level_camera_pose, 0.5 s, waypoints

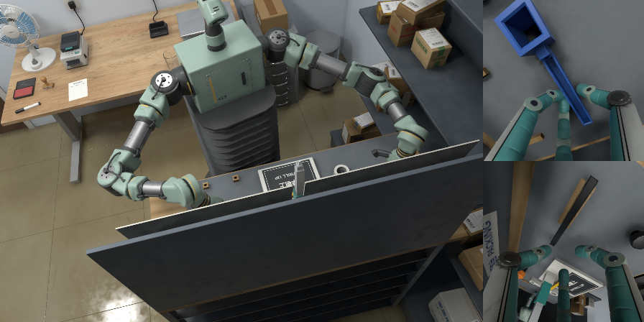R -192 1148 555, 35 94 -1, -19 8 98, 42, tips 0 -30 146, 25 15 146, -25 15 146. L 399 1249 748, -8 100 -2, -21 0 98, 15, tips 0 31 146, 6 -3 148, -7 -3 148. Base. Camera 2137, -10 82 57, 99 12 0
R452787389535594499481508598042t500500500i500500500m500500500 L600812437492600498479500598015t500500500i500500500m500500500 B500500500

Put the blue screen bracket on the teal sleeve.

R443791381527596497480508598043i501501500m499501500 L600812437492600498480500598013t500481493i477513483m523513483
